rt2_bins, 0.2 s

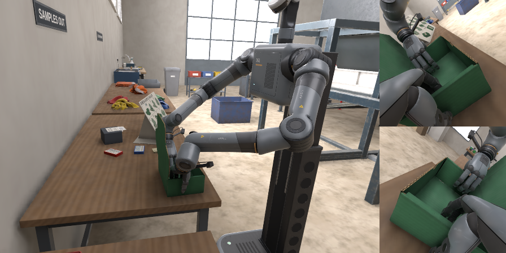R 520 -71 20, 0 -1 -100, 0 100 -1, 56, tips 17 11 123, 27 83 125, 6 83 125, -16 83 121. L 512 128 32, 1 -5 -100, -8 100 -5, 22, tips 17 -28 122, 25 -66 123, 6 -68 123, -14 -68 121. Base. Camera 697 970 563, -23 -93 -30, -97 23 4

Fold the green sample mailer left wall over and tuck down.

0 128 128 128 128 128 128 110 128 128 128 128 128 128 128 128 128 128 128 128 128 130 128 122 128 128 235 128 128 128 128 128 128 128 128 128 128 128 128 128 128 128
